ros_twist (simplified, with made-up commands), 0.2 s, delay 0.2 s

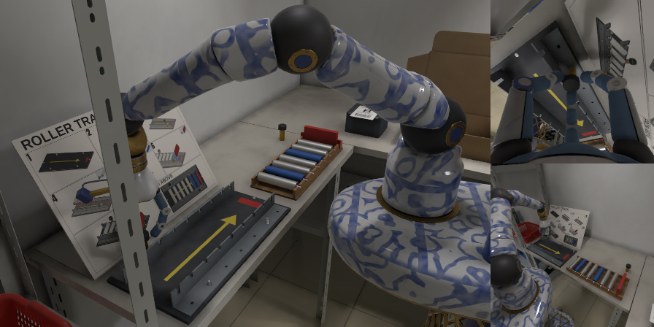R 581 215 65, -1 3 -100, 28 -96 -4, 32, tips 0 -24 146, 20 12 146, -22 11 146. Base. Camera 186 778 562, 26 -85 -46, -96 -29 -2

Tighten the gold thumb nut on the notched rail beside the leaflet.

twist: {linear: {x: -0.001, y: 0.000, z: 0.002}, angular: {x: 0.04, y: -0.08, z: 1.98}}
gripper: {position: 0.034}
thumb: {thumb_x: 0.000, thumb_y: -0.004, thumb_z: 0.006}
index: {index_x: 0.000, index_y: 0.000, index_z: 0.000}
middle: {middle_x: 0.000, middle_y: 0.000, middle_z: 0.000}
cmd_vel: {linear: {x: 0.000, y: 0.000}, angular: {z: 0.00}}
